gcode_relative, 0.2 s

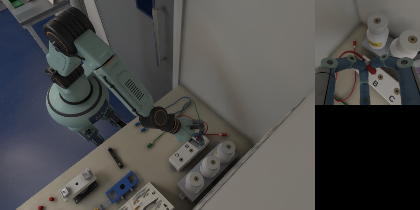R 606 74 150, 60 38 -70, -1 -88 -48, 8, tips 0 -12 130, 13 7 133, -9 -3 131. Base. Camera 656 -250 922, -31 40 -86, 84 54 -5

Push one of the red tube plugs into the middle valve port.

G91 G1 X-1.4 Y-14.4 Z-16.1 A9.7 B2.8 C-9.4 S0.0
